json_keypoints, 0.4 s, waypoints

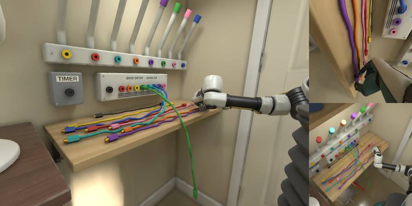R 371 -575 800, -34 -72 -60, 91 -41 -3, 12, tips 16 28 124, 15 66 126, 6 43 74, -10 40 66, -21 39 60. Base. Camera 328 265 979, 37 -91 -20, -92 -38 3
{"arm": {"points": [412.2, -488.0, 871.8, 356.5, -568.4, 800.5, 385.3, -581.3, 799.4], "thumb": [15.5, 27.9, 124.0], "index": [15.0, 66.1, 125.7], "middle": [6.5, 42.9, 73.6], "ring": [-9.6, 40.2, 65.9], "little": [-21.4, 38.7, 59.7]}, "base": [0.0, 0.0, 0.000]}

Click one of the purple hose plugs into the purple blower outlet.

{"arm": {"points": [422.9, -491.4, 863.6, 359.9, -568.7, 794.9, 388.6, -582.8, 791.9], "thumb": [15.4, 27.8, 124.9], "index": [15.0, 66.4, 125.7], "middle": [6.4, 43.0, 73.8], "ring": [-9.7, 40.1, 66.0], "little": [-21.2, 38.7, 59.7]}}
